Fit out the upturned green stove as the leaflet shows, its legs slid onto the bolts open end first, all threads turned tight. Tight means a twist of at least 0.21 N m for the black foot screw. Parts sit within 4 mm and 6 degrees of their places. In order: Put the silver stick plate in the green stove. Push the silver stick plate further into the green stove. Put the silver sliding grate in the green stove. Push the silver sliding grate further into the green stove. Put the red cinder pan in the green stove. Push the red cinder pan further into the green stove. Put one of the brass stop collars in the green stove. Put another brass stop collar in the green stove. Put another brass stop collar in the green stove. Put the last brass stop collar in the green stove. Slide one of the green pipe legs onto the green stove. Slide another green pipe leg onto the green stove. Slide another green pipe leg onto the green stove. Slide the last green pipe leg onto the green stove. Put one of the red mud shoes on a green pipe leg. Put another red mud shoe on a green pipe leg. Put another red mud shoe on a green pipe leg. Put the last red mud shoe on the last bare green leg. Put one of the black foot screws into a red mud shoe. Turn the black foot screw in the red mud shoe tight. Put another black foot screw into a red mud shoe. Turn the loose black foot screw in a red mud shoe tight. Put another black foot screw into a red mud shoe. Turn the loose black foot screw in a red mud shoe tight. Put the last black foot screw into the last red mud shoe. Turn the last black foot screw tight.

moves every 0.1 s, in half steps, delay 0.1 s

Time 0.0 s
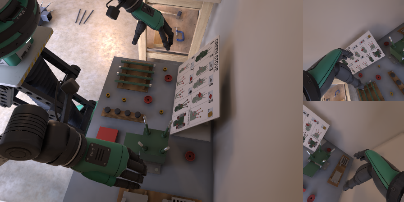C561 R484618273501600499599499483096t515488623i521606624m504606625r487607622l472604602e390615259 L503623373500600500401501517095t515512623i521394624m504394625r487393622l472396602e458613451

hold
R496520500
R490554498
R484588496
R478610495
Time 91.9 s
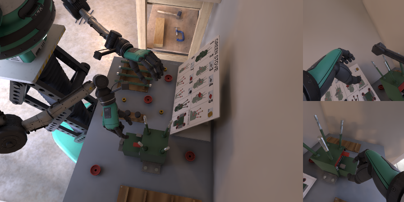C561 R481687324552585497483507402021t516522625i515574626m506543574r490540566l478539559e390649302 L505639353551559438444578528060t515491624i521415626m504415625r488415622l473413610e426645461

R452526585528486493500t500508498i501490498m500500499r500500499l500500499 L530424505502490512500
R430512570508480502500t500501500i500497500m500501500r499500500l501500500 L516456504502494506500
R415500548486472508500t500510498i500490498m500500499r500500499l501500499e464490483 L506484502500498502500
R441502536478460511500t499497501i499503501m500500501r500500501l500500501e487488472 L500498500
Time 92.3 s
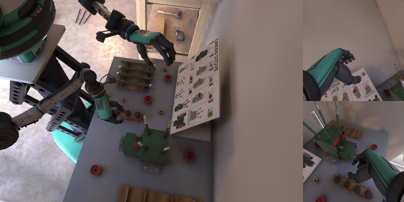C561 R469691340552584513496518402015t516526624i516568625m506544574r490540566l479539559e381648302 L511626354550564442436573525060t515491624i521415626m504415625r488415622l473413610e435642461

R483510533480450511500e511490474
R535524533490446508500e533494475
R573534534500444506500t500497500e549496479
R593534531504450504500e560498488 L502500500
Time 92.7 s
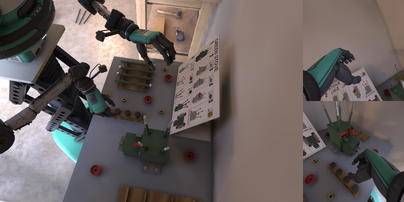C561 R471696349539589523537508407018t515524625i515570626m506543575r490540566l478539560e387647297 L511626354550564442436573525060t515491624i521415626m504415625r488415622l473413610e435642461

R597532525502460502500e564498498
R595528517498470500500e566498510
R594524511496480500500e565500520
R592522505494490498500e563500530
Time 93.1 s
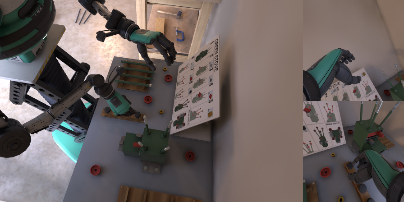C561 R491703353531590530557507418018t515523624i515570626m506543575r490540567l478539560e401647300 L511626354550564442436573525060t515491624i521415626m504415625r488415622l473413610e435642461

R590520501494496498500e561498538
R588522501492500498500e561496542
R582524502492500496500e559494544
R560528504
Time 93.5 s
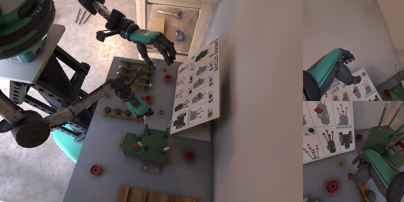C561 R509709354532591525559501419019t515523624i515570626m506543575r490540567l478539560e414646309 L511626354550564442436573525060t515491624i521415626m504415625r488415622l473413610e435642461

R536528505498502498500
R514518504
R504504502
hold
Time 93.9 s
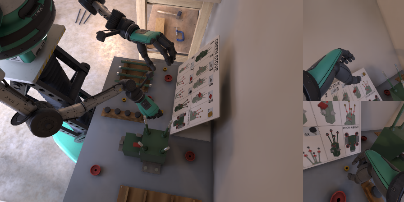C561 R514713354533591524559500419019t515523624i515570626m506543575r490540567l478539560e418646313 L511626354550564441436573525060t515491624i521415626m504415625r488415622l473413610e435642461

hold
R506506502
R512514504
R516522506
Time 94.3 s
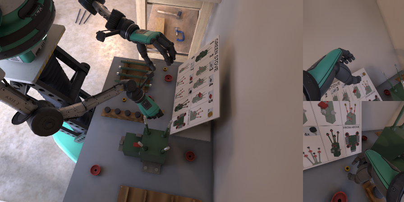C561 R516715355533591524558500419019t515523624i515570626m506543575r490540567l478539560e419645315 L511626354550564441436573525060t515491624i521415626m504415625r488415622l473413610e435642461

R514524508
R510522508
R506518506
hold
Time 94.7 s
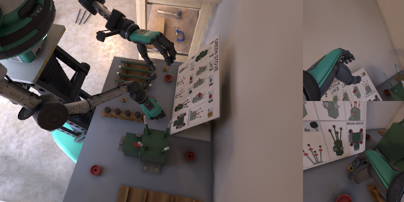C561 R518719356533591524558500419019t515523624i515570626m506543575r490540567l478539560e422645320 L511626354550564441436573525060t515491624i521415626m504415625r488415622l473413610e435642461

R500502500
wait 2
Rt500503500i500496500
Rt500505500i500494500
Rt500505500i500494500
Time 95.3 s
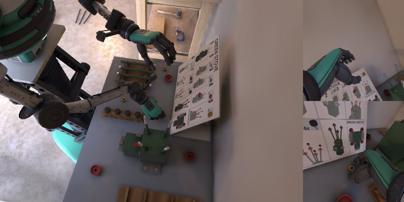C561 R518719356533591524558500419015t515525624i515567626m506543575r490540567l478539560e422645320 L511626354550564441436573525060t515491624i521415626m504415625r488415622l473413610e435642461

Rt500505500i500494500
Rt500504500i500493500
Rt500504500i500493500
Rt500501500i500497499
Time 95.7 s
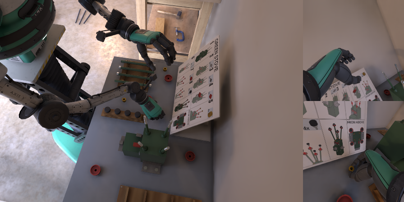C561 R518719356533591524558500419008t515529625i515561627m506543575r490540567l478539560e422645320 L511626354550564441436573525060t515491624i521415626m504415625r488415622l473413610e435642461

Rt500506498i501493497m500500499r500500499l501500499
Rt501511497i502489496m500500497r500500497l501500497
Rt501514496i502487496
Ri502488496m500500497r500500497l501500497
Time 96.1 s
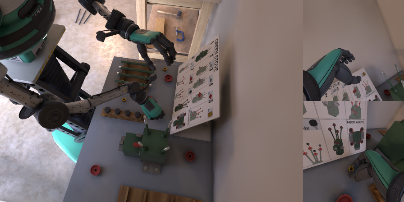C561 R518719356533591524558500419007t515530624i516559625m506544572r490540564l479539558e422645320 L511626354550564441436573525060t515491624i521415626m504415625r488415622l473413610e435642461

Rt501514496i502487496m500500497r500500497l501501497
Rt502512497i502489497m500500497r500500497
Rt501508498i501493498m500500497r500500497l500500498
Rt501506498i501495498m500500497r500500497l500500498
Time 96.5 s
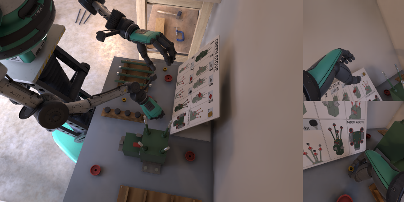C561 R518719356533591524558500419007t515530624i516559626m506544569r490540561l479540555e422645320 L511626354550564441436573525060t515491624i521415626m504415625r488415622l473413610e435642461

R500496500i501494498m500500497r500501498l500501498
R500480500m500500497l500501499
R498460498498500498500r499502499l500501500
R486436490494500492500e481502461
